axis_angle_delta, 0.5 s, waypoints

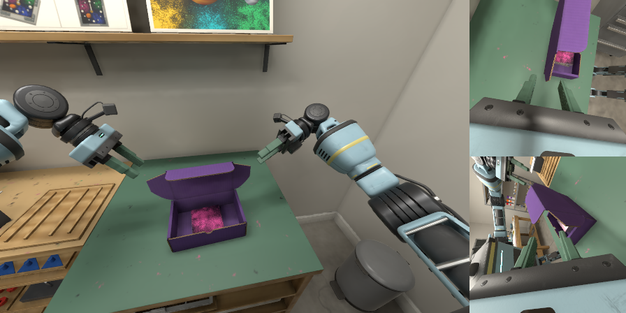R 584 -183 216, -23 88 -42, 58 -22 -79, 44. L 606 172 217, -1 -58 -81, -100 0 1, 44. Base. Head -12 34. Camera 209 -19 486, 81 -17 -56, -21 -98 0

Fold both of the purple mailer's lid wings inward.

right position: 1.3 0.7 0.4; rotation: -0.37 -0.82 0.43 32.6
left position: -0.1 0.0 0.0; rotation: -0.25 -0.96 0.14 0.4
base: 0.0 0.0 0.0
head: 1.0 0.0
